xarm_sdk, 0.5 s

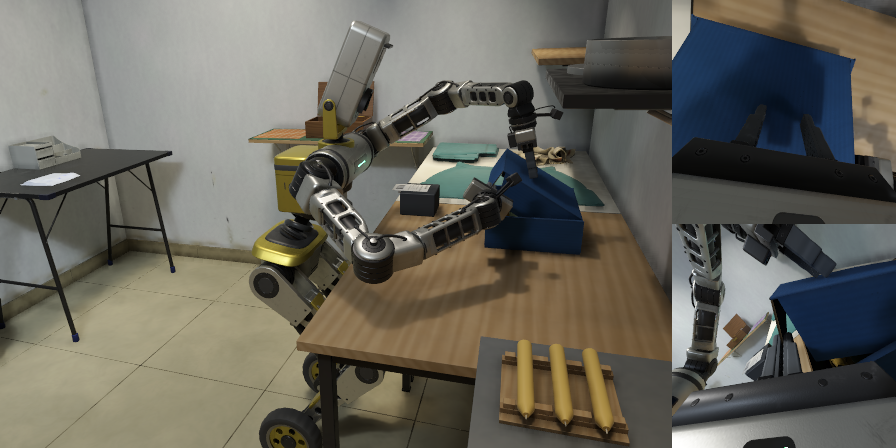R 465 -8 919, -1 100 0, 87 1 -49, 2. L 567 87 946, 26 0 -97, 0 -100 0, 49. Base. Camera 526 -1364 1307, -32 88 -34, 94 33 -4
right.set_servo_cartesian([464.6, -7.6, 919.2, -89.8, -60.4, 0.1])
right.set_gripper_position(17)
left.set_servo_cartesian([567.5, 87.4, 945.7, -180.0, -15.0, 0.2])
left.set_gripper_position(377)
base.move(0.0, 0.0, 0.0)

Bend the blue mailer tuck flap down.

right.set_servo_cartesian([454.1, -7.7, 928.5, -90.2, -53.3, 0.4])
right.set_gripper_position(259)
left.set_servo_cartesian([567.3, 87.4, 945.4, -180.0, -15.0, 0.1])
base.move(-0.2, 0.0, 0.0)
